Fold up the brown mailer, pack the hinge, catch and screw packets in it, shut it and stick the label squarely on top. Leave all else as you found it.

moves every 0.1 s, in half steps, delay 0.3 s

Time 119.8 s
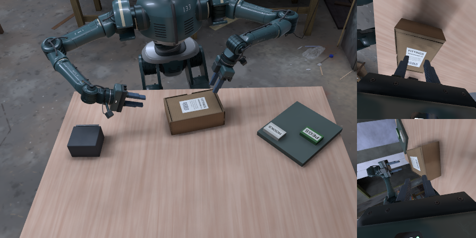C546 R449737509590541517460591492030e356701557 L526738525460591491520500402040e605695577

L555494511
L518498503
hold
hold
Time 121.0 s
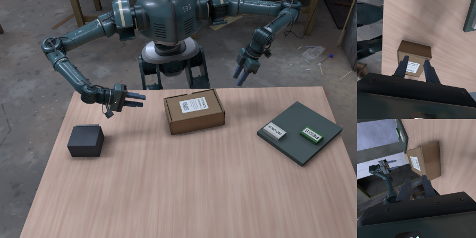C546 R449737509590541517460591492030e356701557 L549735529460591492520500402040e612694595

hold
hold
hold
hold
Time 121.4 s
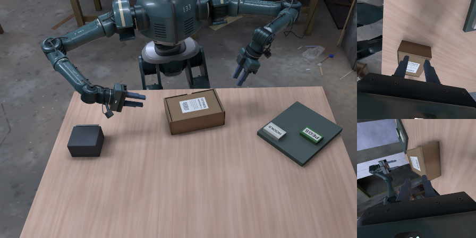C546 R449737509590541517460591492030e356701557 L549735529460591492520500402040e612694595

done
